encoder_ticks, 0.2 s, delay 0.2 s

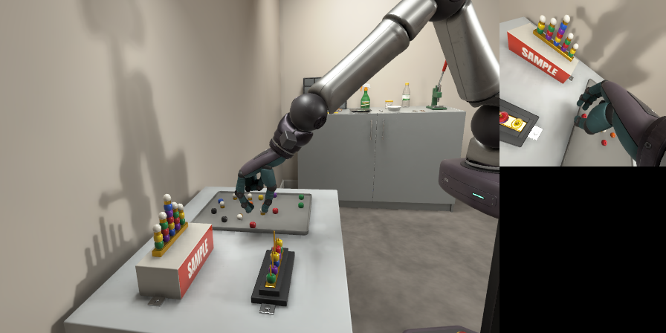R joints -13 37 -4 91 -38 22 60, 654 66 82, 0 0 -100, 96 -30 0, 19, tips 15 30 124, 24 64 125, 6 63 125, -10 40 66, -21 39 59. Torso joints 635. Base. Camera 691 768 365, -3 -96 -26, -100 5 -5
1902,2474,2002,3084,1612,2303,2726,19,15,30,124,24,64,125,6,63,125,-10,40,66,-21,39,59,635,0,0,2048

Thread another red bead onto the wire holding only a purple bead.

1918,2517,1946,3080,1613,2265,2763,19,15,30,124,24,64,125,6,63,125,-10,40,66,-21,39,59,634,0,0,2048
